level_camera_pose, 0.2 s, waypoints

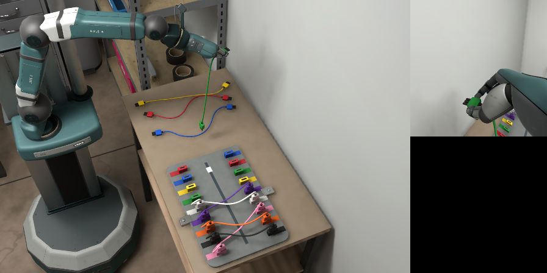R 49 971 1187, 54 64 54, 71 0 -71, 11, tips 17 29 124, 15 64 125, 7 45 62. Base. Camera 1434, 0 76 65, 100 0 0
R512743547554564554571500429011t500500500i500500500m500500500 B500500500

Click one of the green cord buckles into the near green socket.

R512742547555564554571499429000t500515495i502485495m500501500 B515500500
